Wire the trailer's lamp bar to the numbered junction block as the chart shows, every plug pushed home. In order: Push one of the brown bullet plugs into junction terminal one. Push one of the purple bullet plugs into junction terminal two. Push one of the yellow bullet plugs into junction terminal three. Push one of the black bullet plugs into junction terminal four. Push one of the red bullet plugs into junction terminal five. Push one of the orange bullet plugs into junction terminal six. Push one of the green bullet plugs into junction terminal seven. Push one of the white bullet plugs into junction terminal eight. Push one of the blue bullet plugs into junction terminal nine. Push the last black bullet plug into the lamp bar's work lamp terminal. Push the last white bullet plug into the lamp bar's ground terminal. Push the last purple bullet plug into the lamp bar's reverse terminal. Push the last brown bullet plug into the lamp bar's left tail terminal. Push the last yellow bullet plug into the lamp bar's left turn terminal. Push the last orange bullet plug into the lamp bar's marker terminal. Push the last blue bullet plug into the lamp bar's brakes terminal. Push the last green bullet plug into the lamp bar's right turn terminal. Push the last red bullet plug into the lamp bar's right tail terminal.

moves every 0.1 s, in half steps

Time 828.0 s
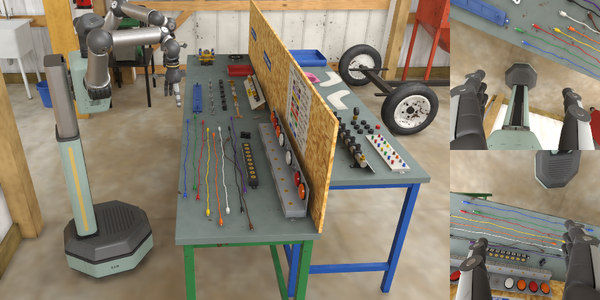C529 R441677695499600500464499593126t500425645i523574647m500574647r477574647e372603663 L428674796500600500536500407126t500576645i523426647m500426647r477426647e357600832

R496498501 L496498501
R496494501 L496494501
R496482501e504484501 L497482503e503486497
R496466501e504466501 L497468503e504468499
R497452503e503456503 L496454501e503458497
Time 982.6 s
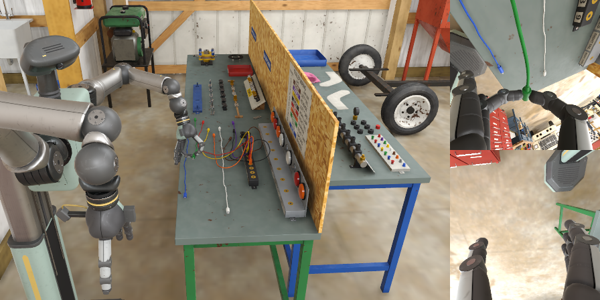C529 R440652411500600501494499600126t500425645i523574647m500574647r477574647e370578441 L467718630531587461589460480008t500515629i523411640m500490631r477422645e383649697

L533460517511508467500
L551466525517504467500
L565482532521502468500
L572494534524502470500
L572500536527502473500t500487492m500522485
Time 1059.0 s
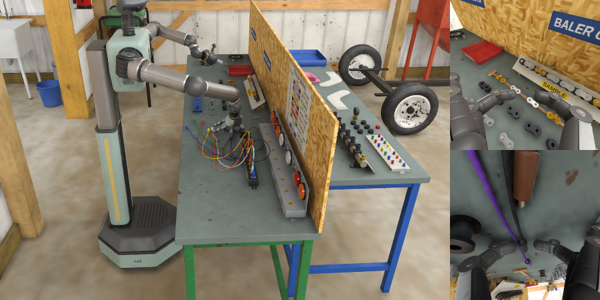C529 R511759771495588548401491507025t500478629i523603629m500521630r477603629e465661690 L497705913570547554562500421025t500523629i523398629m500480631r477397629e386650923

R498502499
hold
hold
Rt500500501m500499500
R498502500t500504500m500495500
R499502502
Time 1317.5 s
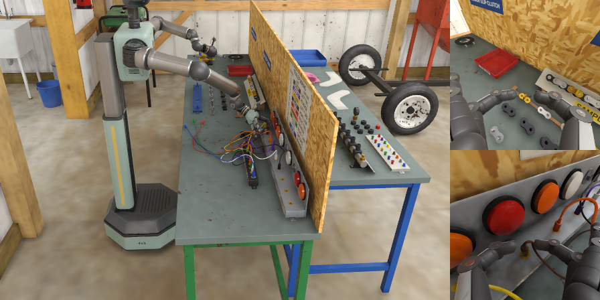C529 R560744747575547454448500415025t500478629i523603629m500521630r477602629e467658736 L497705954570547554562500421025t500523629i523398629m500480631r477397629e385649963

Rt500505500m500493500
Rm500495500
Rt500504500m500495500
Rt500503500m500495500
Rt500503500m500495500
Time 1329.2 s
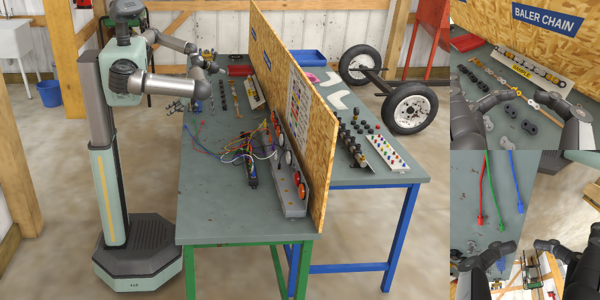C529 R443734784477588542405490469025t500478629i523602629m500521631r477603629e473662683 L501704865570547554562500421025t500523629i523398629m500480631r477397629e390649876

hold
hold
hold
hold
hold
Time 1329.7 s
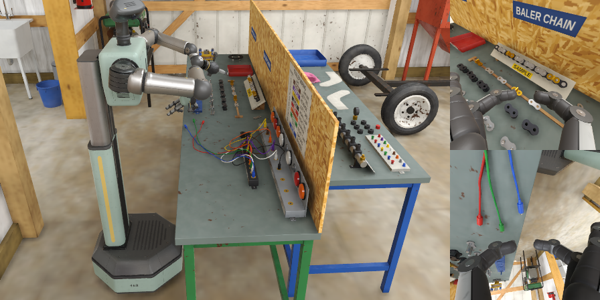C529 R443734785477588542405490469025t500478629i523602629m500521631r477603629e473662682 L501705866570547554562500421025t500523629i523398629m500480631r477397629e389649875

hold
hold
hold
hold
hold
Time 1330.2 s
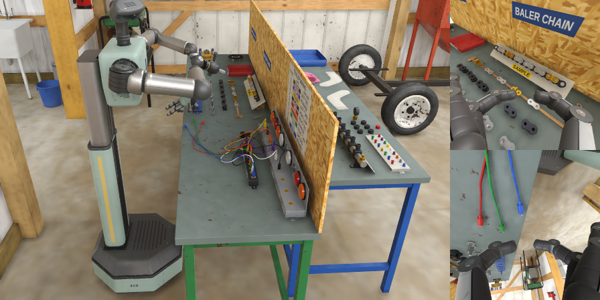C529 R443734785477588542405490469025t500478629i523602629m500521631r477603629e473662682 L501705865570547554562500421025t500523629i523398629m500480631r477397629e390649875

R497520495
R496542493
R496548493
R496540493
R495522495500498500500
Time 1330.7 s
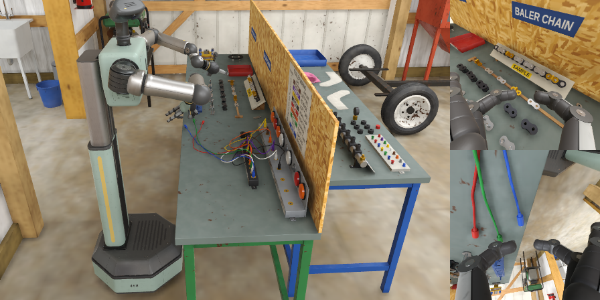C529 R442744783477588542405490469025t500478629i523602629m500521631r477603629e472668681 L501705865570547554561500421025t500523629i523398629m500480631r477397629e390649875

hold
hold
R500498498
R500502498
R500522500
R500542502500502500500
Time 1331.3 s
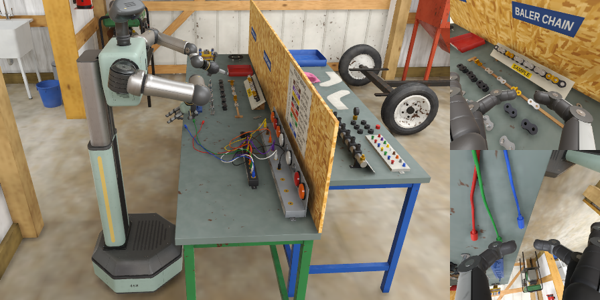C529 R443746784477588542406490469025t500478629i523602629m500521631r477603629e471669682 L501705865570547554562500421025t500523629i523398629m500480631r477397629e390649875

R500552502
R500552500
R500542498
R499528496
R497514497
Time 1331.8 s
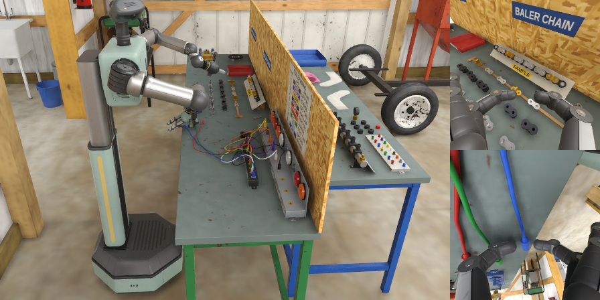C529 R443759784477588542405490469025t500478629i523602629m500521631r477603629e469676683 L501705865570547554562500421025t500523629i523398629m500480631r477397629e390649875

R498504499
hold
hold
R496502499500500500500m500498500
R494504501t500503501m500495500
R492504502
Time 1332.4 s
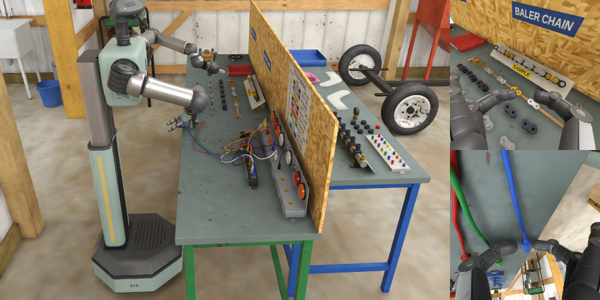C529 R443759785478588543405491470020t500480628i523602629m500518631r477603629e469676683 L501705865570547554561500421025t500523629i523398629m500480631r477397629e390649875

R492504502t500503501m500495500
Rt500502501m500495500
Rt500502501m500495500
Rt500502501m500495500
Rt500503501m500495500
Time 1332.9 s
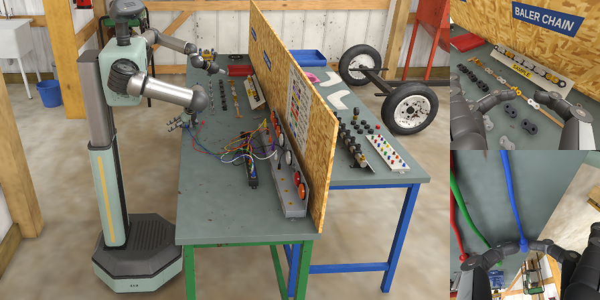C529 R443759785478588542405491470011t500483628i523602629m500512631r477603629e469676684 L501705865570547554562500421025t500523629i523398629m500480631r477397629e390649875

R495500497t500500501m500500499
R495494497t500507497i500497502m500487491r500498502
R495486497t500515491i500494505m500475480r500495504
R498476499t500518487i500494505m500472477r500494505
R500466498t500515490i500494505m500476483r500494505
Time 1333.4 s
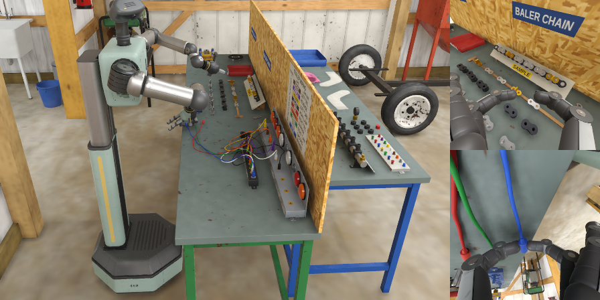C529 R443756785477588542405490469008t500484628i523597634m500510629r477598633e469675683 L501705865570547554562500421025t500523629i523398629m500480631r477397629e390649875

R500458498t500514492i500494505m500479487r500494505
R498454499t500511494i500493505m500483490r500494505
R498452499i500493504r500493505
R498468499i500493504
R498488499i500493504
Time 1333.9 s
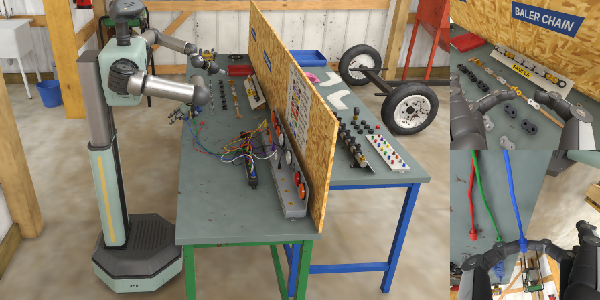C529 R442746785477588542405490469007t500484628i523587640m500509630r477589640e471670683 L501705865570547554561500421025t500523629i523398629m500480631r477397629e390649875

Ri500493504r500497502
Ri500493504
Rt500511493i500494503
hold
hold
R499498496
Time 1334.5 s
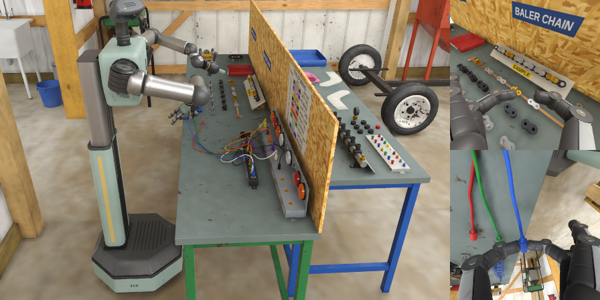C529 R443746785477588542405490469007t500484628i523579645m500509630r477587641e471670683 L501705865570547554561500421025t500523629i523398629m500480631r477397629e390649875

hold
hold
hold
R507474484500500498500
R515446468498500499500
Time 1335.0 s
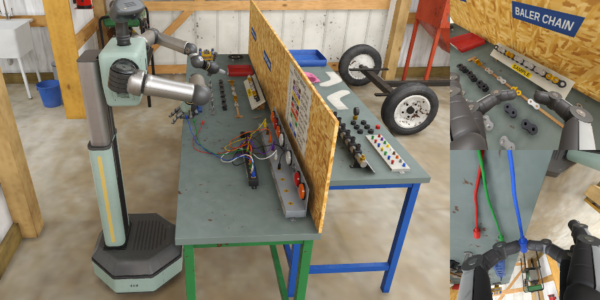C529 R444742783478588542405491469007t500484628i523579645m500509630r477587641e471668682 L501705865570547554561500421025t500523629i523398629m500480631r477397629e390649875

R523428451497498497500e516444465
R529422442495498495500t500512492i500499500m500482489
R536426434495498495500
R544434424493496496500t500515490m500479485
R549450419493496496500t500517488m500475482
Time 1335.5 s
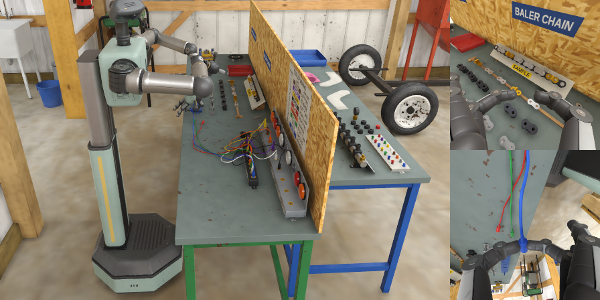C529 R454724766481591537406493467007t500484628i523577645m500510630r477587641e475653668 L501705865570547554561500421025t500523629i523398629m500480631r477397629e390649875

R554460413492496494500t500519486m500473478
R553472411490496494500t500521484m500470475e494456440
R557476411490496492500t500518487i500498501m500473480e490436441
R555482411490494492500t500515490i500495502m500478485r500498501e487442445
R557484409488494491500t500511492m500482489e486456448
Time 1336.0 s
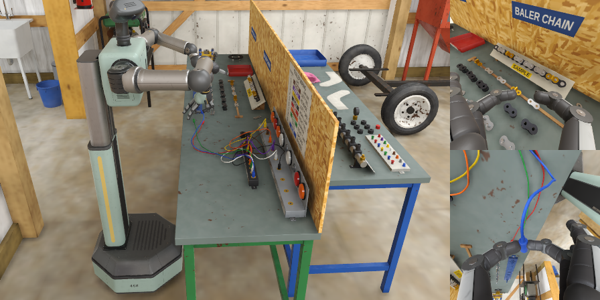C529 R470717742486595528407497464007t500485629i523575646m500510631r477586642e472639650 L501705865570547554561500421025t500523629i523398629m500480631r477397629e389650875

R557488409488494491500i500499501m500483489e484456457
R558490408485494489500i500502500r500499500e482446465
R557490411485494487500e481448474
R555492411485492487500t500512492i500502499m500482488r500498501e480450476
R557492411483492488500t500511493m500483490r500497501e483458479
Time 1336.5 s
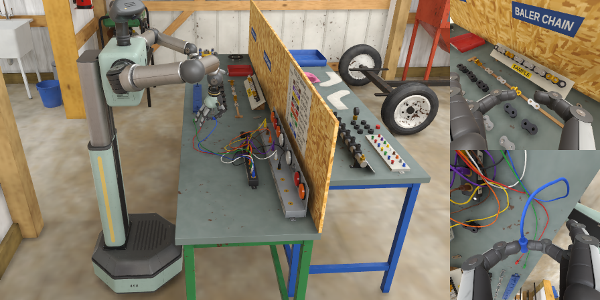C529 R486716717495599514409502458007t500485628i523576646m500510631r477583643e467626639 L501705865570547554561500421025t500523629i523398629m500480631r477397629e389649875

R557494411482492486500e484466483
R557496411482492484500t500512492i500501499m500482488r500497501e483460490
R557496409480492484500r500496502e484462492
R557496409479490482500t500513490m500480486e485472489
R557498411479490482500t500512491m500482488
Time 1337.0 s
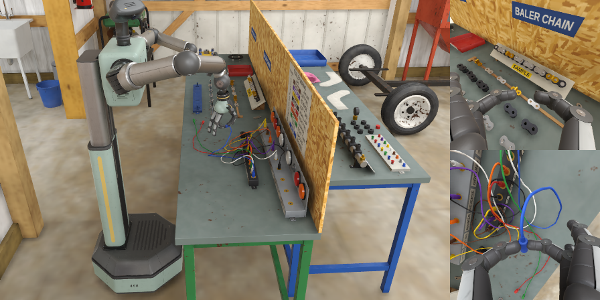C529 R502715693510600497414507449007t500485628i523577645m500510631r477578645e462617635 L501705865570547554562500421025t500523629i523398629m500480631r477397629e389649875

R557498411477490483500t500514490m500478485
R557498411477490481500t500516488m500475481
R559498410477488479500t500518486m500472478
R557498412477488481500t500520484m500470474
R557498412477488481500t500522482m500467471
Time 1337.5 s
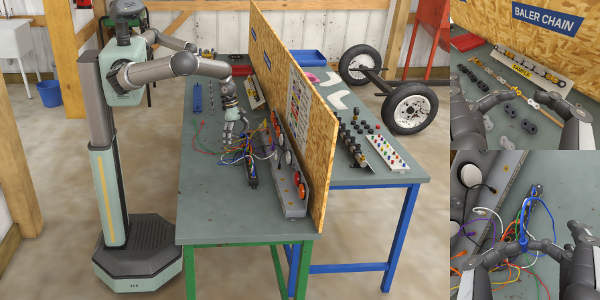C529 R519715668527594479421509439007t500485628i523577645m500510631r477577646e460616631 L501705865570547554562500421025t500523629i523398629m500480631r477397629e389649875

R557500412475488479500
R559500412474488477500m500467470
R559500418477488479500e500526482
R562500415474488477500e500540473
R563502417474488477500e499552469
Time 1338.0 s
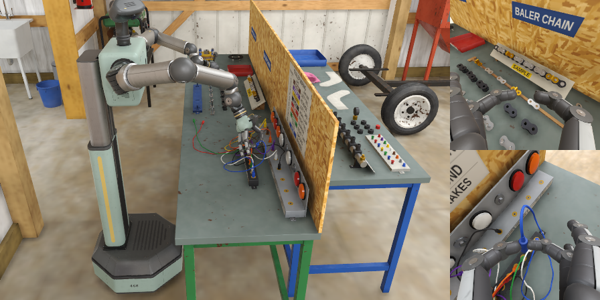C529 R537715645548579463431508428007t500485628i523577645m500510631r477577646e458621626 L501705865570547554561500421025t500523629i523398629m500480631r477397629e389649875

R566502421475488479500e497560468
R571502426475488479500e496556474
R580502446476488477500e507548494
R585506470476486477500e517548510
R577530502477486479500e531552534
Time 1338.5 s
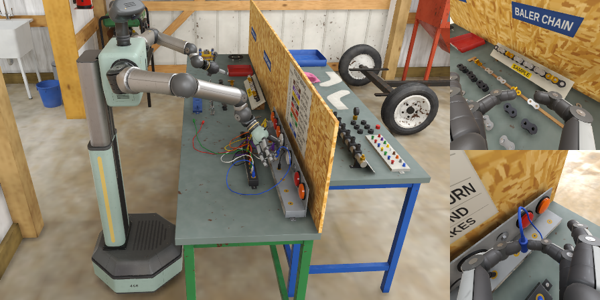C529 R559716630566558453441503420007t500485628i523577645m500510631r477577646e459634622 L501704865570547554562500421025t500523629i523398629m500480631r477397629e389649875

R564556526477488479500e539566550
R539580528479488480500e528580539
R514592515481490482500e515582527
R499580504489492488500e509560520
R495560503e505544519
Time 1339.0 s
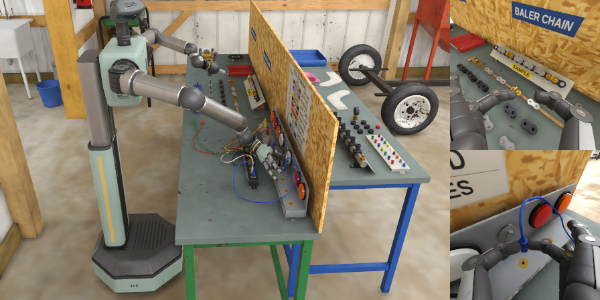C529 R567736634577541450447497415007t500485628i523577645m500510631r477577646e465652630 L501704865570547554561500421025t500523629i523398629m500480631r477397629e389649875

R496534501501498496500t500521482m500469472e503528512
Rt500518486i500497502m500472478r500498501
Rt500515489i500494503m500476483r500496502
Rt500512491m500481488
Rt500511492i500499500m500483489r500499500
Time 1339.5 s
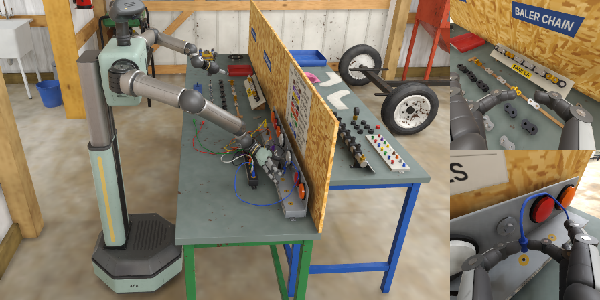C529 R567739634578540451447498415007t500485628i523572647m500510631r477574647e465655631 L501705865570547554562500421025t500523629i523398629m500480631r477397629e389649875

R496502501i500502499r500501499
R495514503
R496526507500500498500i500503499r500503499
R497530505
R497526503
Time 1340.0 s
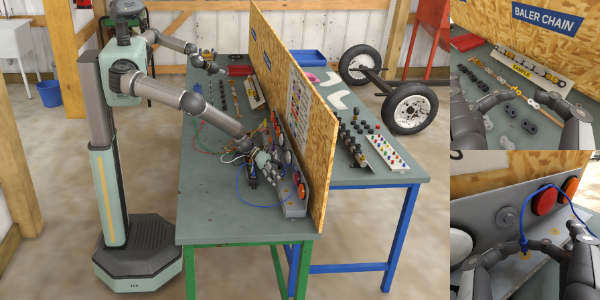C529 R567745635578539451447498415007t500485628i523576646m500510631r477577646e466658634 L501705865570547554562500421025t500523629i523398629m500480631r477397629e389649875

R498518499
R498512499i500502499r500500499
R498508499
R498508499t500512492m500482488
R498508499t500514490m500478485r500501500
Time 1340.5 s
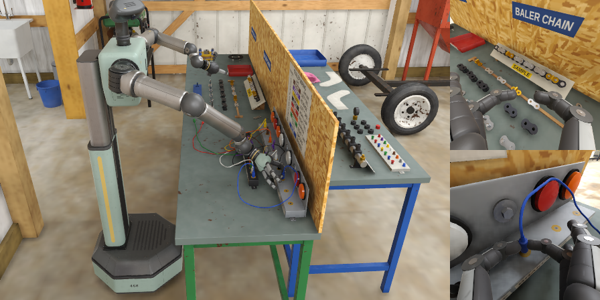C529 R567747635578539451447498415007t500485628i523578645m500510631r477577645e466661635 L501704865570547554562500421025t500523629i523398629m500480631r477397629e389649875

R498508499t500516488m500475481
Rt500518486m500472477
Rt500520484m500470474
R496506499t500522482m500467470
hold
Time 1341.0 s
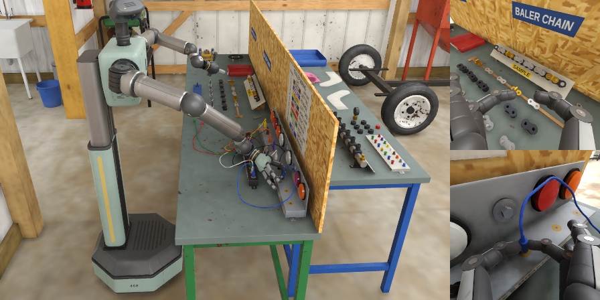C529 R567748635578539451447498415007t500485628i523578645m500510631r477578645e466661635 L501705865570547554562500421025t500523629i523398629m500480631r477397629e389649875

hold
R496508499
R496510499
R496512499
R496512499
R496514499500498500500
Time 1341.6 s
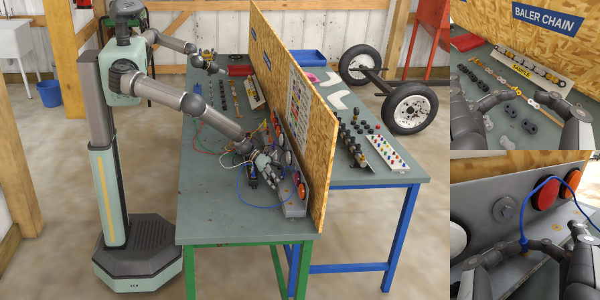C529 R567748635578539451447498415007t500485628i523578645m500510631r477578645e466661636 L501705865570547554562500421025t500523629i523398629m500480631r477397629e389649875

hold
R494514499
R494514499
R494514499
R494514499e496518499
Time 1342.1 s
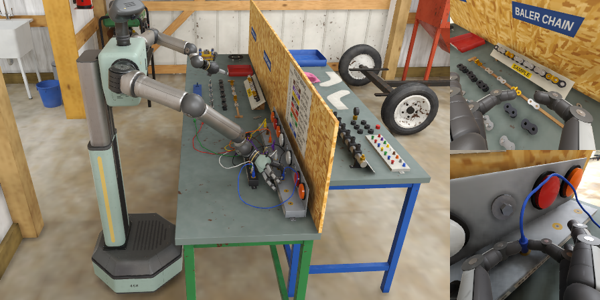C529 R567749635578539451447499415007t500486628i523578645m500510631r477578645e466662636 L501705865570547554562500421025t500523629i523398629m500480631r477397629e389649875

R494516499e496520499
R494518499e496518501
hold
hold
hold
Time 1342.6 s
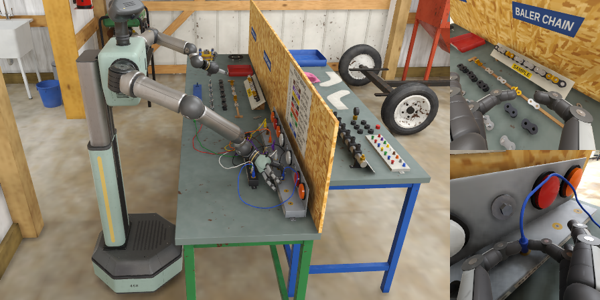C529 R567749635578539451447499415007t500486628i523578645m500510631r477578645e465663635 L501705865570547554562500421025t500523629i523398629m500480631r477397629e390649875

Rt500521484m500467467
hold
R494520499
hold
R494522499
R494524499
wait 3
R494518499t500511493m500479486
R494512499t500500501m500499500
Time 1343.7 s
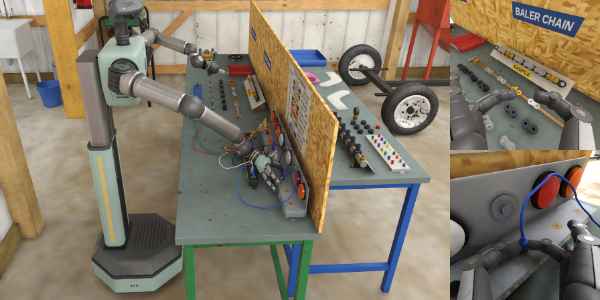C529 R567749635578539451447499415007t500485628i523578645m500510631r477578645e465663634 L501705865570547554562500421025t500523629i523398629m500480631r477397629e390649875

R494508499t500499500
R496502499m500501500
Rt500499500
R498496499t500498500m500501500
Rt500495500i500502499m500505500r500502499
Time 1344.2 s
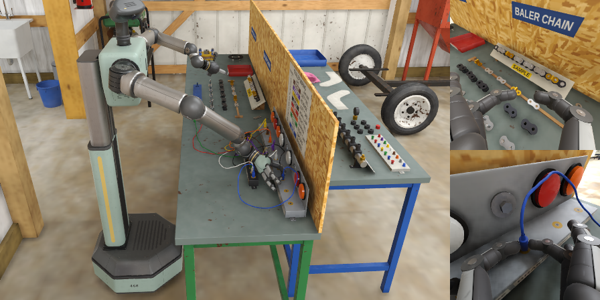C529 R566749635578540451448498415011t500483628i523578645m500512632r477578645e465663634 L501705865570547554562500421025t500523629i523398629m500480631r477397629e389649875

Rt500491500i500513493m500510499r500513493
Rt500493501i500517491r500519489
Rt500497501i500516490m500505499r500518488
Ri500512491r500512491
R498496499500500500500i500508494r500508494
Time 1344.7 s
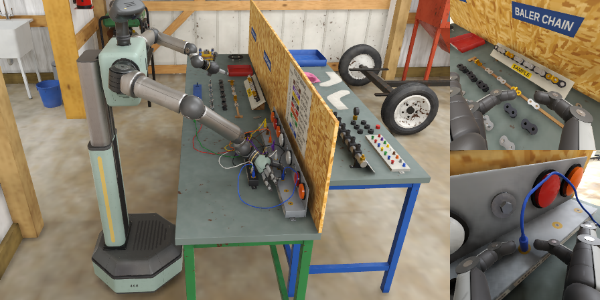C529 R566749635578539451448498415026t500477629i523595636m500521631r477598633e465663634 L501705865570547554562500421025t500523629i523398629m500480631r477397629e389649875

R500488498503500503500i500509492r500505496
R501480496508500506500i500507494
R499476496508500508500i500503497r500501499
R499476496508500508500
R500484498
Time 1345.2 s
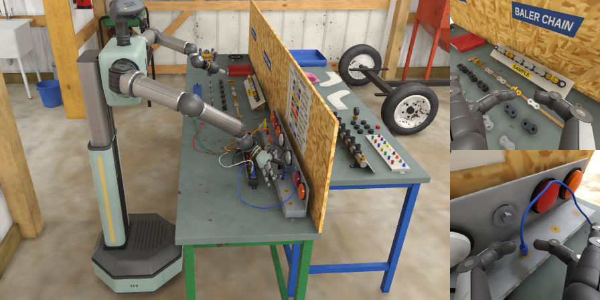C529 R567744635575547454448500415026t500477629i523602629m500521631r477602630e464659630 L501704865570547554562500421025t500523629i523398629m500480631r477397629e389649875

R500494498
hold
hold
Rt500502500m500498500
Rt500505500m500495500
hold
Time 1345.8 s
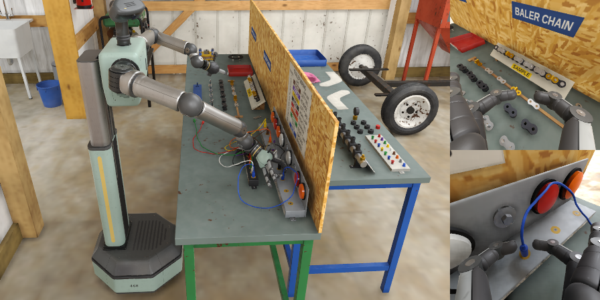C529 R567744635575547454448500415021t500480629i523602629m500518631r477602629e464658630 L501705865570547554562500421025t500523629i523398629m500480631r477397629e389649875

Rt500504500m500495500
Rt500503500m500495500
Rt500503500m500495500
Rt500503500
Rt500504500
Rt500501499m500498499
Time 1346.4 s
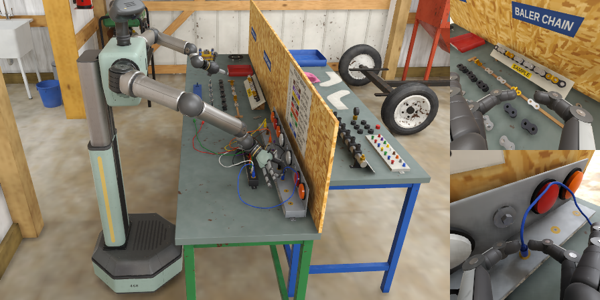C529 R567744635575547454448500415009t500484629i523602629m500511631r477602629e464658630 L501705865570547554562500421025t500523629i523398629m500480631r477397629e389649875

Rt500505497i500497503m500491495r500497503
Rt500502500i500501500m500500501r500501500
Rt500503499i500499501m500496499r500499501
Rt500501501i500501499m500504502r500501499
Ri500501499
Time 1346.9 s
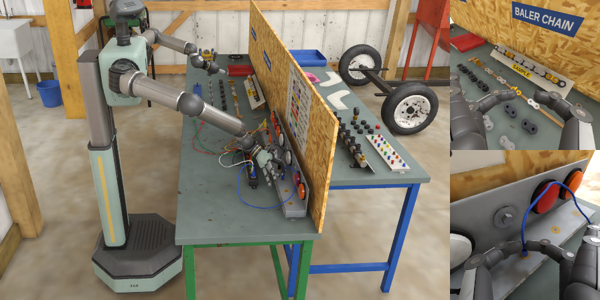C529 R567744635575547454448500415003t500487629i523600631m500508630r477601631e464658630 L501705865570547554562500421025t500523629i523398629m500480631r477397629e389649875

Ri500503497m500504502r500502498
Rm500502501
R498500499
R498502499i500503497r500503497
R498504499
hold
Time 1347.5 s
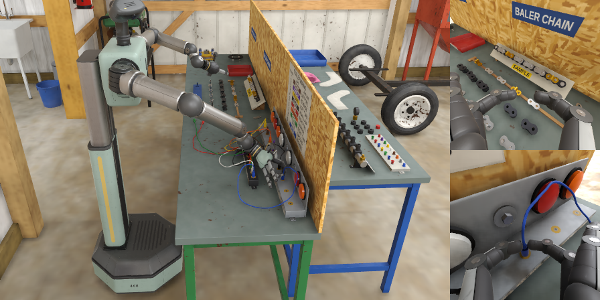C529 R567745635575547454448500415006t500487629i523600631m500511631r477601631e464659630 L501705865570547554562500421025t500523629i523398629m500480631r477397629e389649875

R496504499
hold
R494506499
hold
hold
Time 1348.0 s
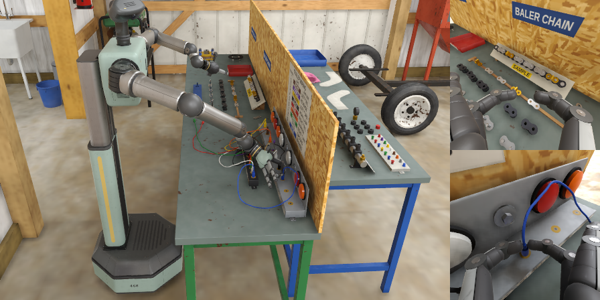C529 R567745635575547454448500415006t500488629i523600631m500511631r477601631e464659630 L501705865570547554562500421025t500523629i523398629m500480631r477397629e389649875

hold
R496508499
R496510499
R494512499
R493514497t500499501
R493516497
R493518497
hold
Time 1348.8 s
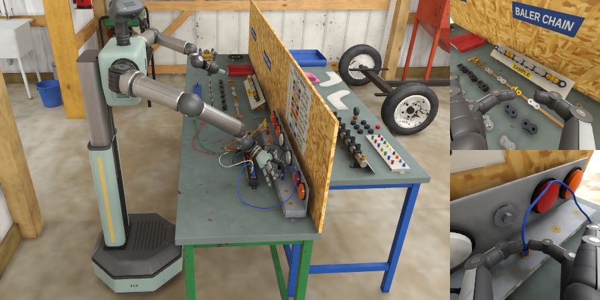C529 R567745635576546454447501415006t500488628i523600631m500511631r477601631e464659631 L501705865570547554562500421025t500523629i523398629m500480631r477397629e389649875

hold
R491522498
R489524498t500499502
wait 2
R491518498t500495502m500504499
R492512500t500490502m500507499
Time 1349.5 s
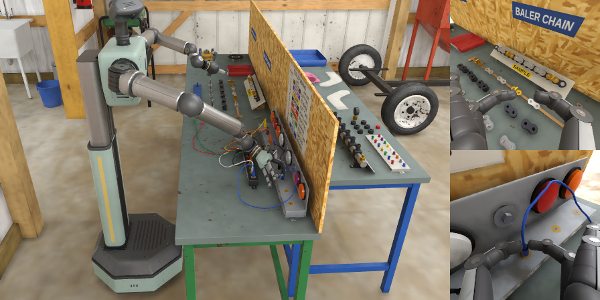C529 R567745635576546454447501415007t500487628i523600631m500512631r477601631e464659630 L501705865570547554562500421025t500523629i523398629m500480631r477397629e390649875

R494508499t500486503m500509500
R496502501t500486502
Rt500487502
Rt500498499m500501500
Rt500503499
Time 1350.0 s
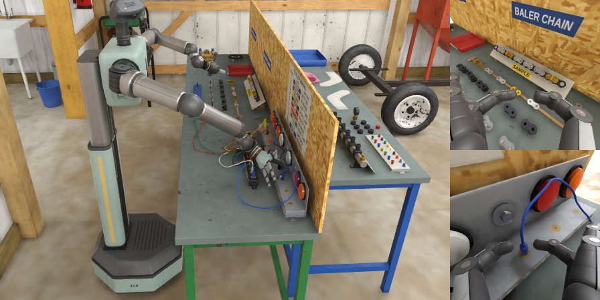C529 R567745635575547454448500415030t500473630i523600631m500520631r477601631e464659630 L501705865570547554561500421025t500523629i523398629m500480631r477397629e389649875

hold
Rt500503500
Rt500502500
R496494501
R483470508
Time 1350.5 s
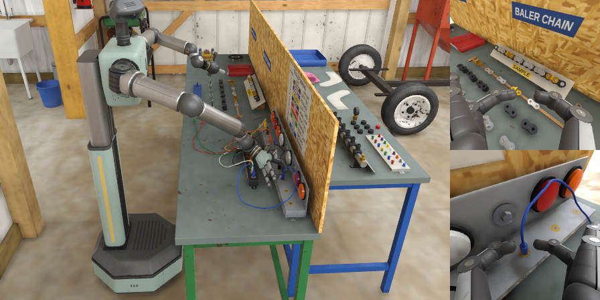C529 R566745635575547454448500415025t500477629i523600631m500520631r477601631e464658630 L501705865570547554562500421025t500523629i523398629m500480631r477397629e389649875

R467444518
R451428526502500501500
R444418532506500501500
R458404522516500498500
R477392514524498498500
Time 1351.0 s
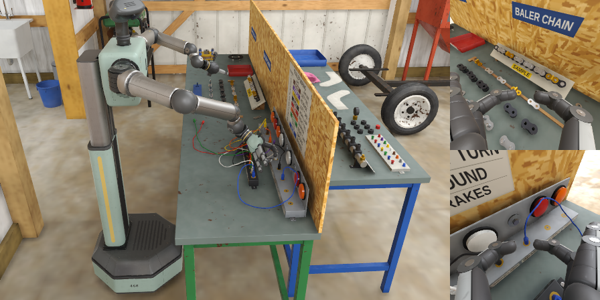C529 R555725642576549457448505415025t500478629i523600631m500520631r477601631e458649618 L501704865570547554562500421025t500523629i523398629m500480631r477397629e389649875

R483394514532496497500
R479408523535494494500
R467432543537490491500
R457458560535488492500
R451480571536486496500
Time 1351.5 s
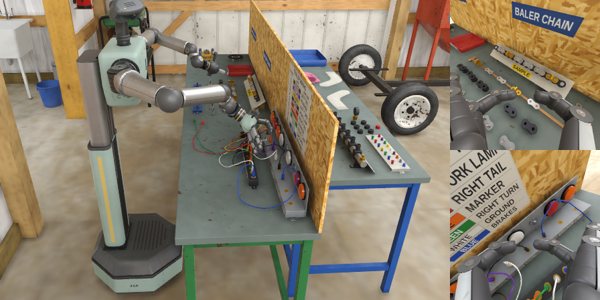C529 R548704652581555480456535417025t500478629i523600631m500520631r477601631e446643605 L501704865570547554561500421025t500523629i523398629m500480631r477397629e389649875

R447494580536482498500
R444500583535480500500
R440500586531480503500
R441500588528480506500
R440500592525480511500e504500501
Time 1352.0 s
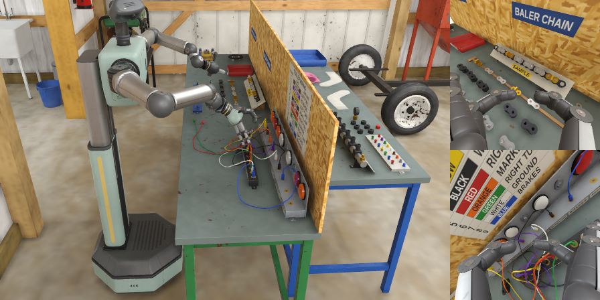C529 R533703676581557512469559426025t500478629i523600631m500520631r477601631e439645600 L501704865570547554562500421025t500523629i523398629m500480631r477397629e389649875

R438500593522480513500e511496510
R440498592520482514500e518494516
R440498594518482514500
R440498592516482515500
R438498593514484517500
